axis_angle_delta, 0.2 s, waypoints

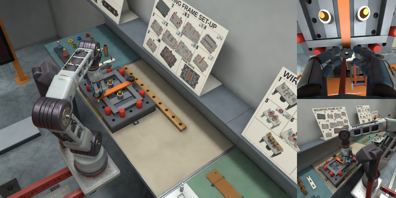R 479 148 131, 0 0 -100, -6 -100 0, 31, tips 18 -24 146, 18 24 146, -18 24 146, -18 -24 146. Base. Camera 86 -825 1161, 40 55 -73, 81 -59 0

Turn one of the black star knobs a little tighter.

position: 1.0 -0.1 1.6; rotation: 0.00 0.00 1.00 3.5; gripper: 3.2; thumb: 0.0 0.0 0.0; index: 0.0 0.0 0.0; middle: 0.0 0.1 0.0; ring: 0.0 0.0 0.0
base: 0.0 0.0 0.0
